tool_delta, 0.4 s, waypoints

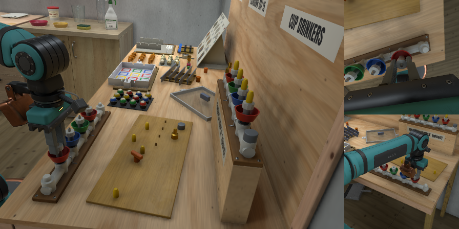R -261 400 534, 0 100 0, -16 0 -99, 24. Camera 496, 3 48 87, 100 -6 0

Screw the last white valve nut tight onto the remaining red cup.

R500500502500500500511
